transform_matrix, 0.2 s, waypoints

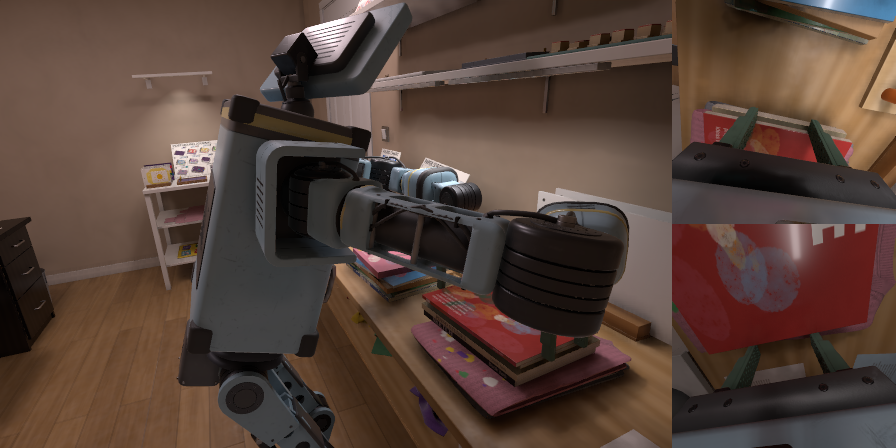R 429 -383 93, 0 -5 -100, 100 7 0, 70. L 408 -90 92, -1 4 -100, 100 7 0, 71. Base. Camera -109 -809 535, 28 91 -31, 95 -32 -7
right matrix: -0.071 0.997 0.003 0.429 0.996 0.071 -0.049 -0.383 -0.049 -0.001 -0.999 0.093; gripper: 0.070
left matrix: -0.072 0.997 -0.007 0.408 0.997 0.072 0.042 -0.090 0.042 -0.004 -0.999 0.092; gripper: 0.071
base: 0.000 0.000 0.000

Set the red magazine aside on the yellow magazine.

right matrix: -0.074 0.997 -0.002 0.428 0.997 0.074 -0.015 -0.372 -0.015 -0.003 -1.000 0.088
left matrix: -0.061 0.998 0.004 0.406 0.998 0.061 0.003 -0.100 0.003 0.005 -1.000 0.089; gripper: 0.070
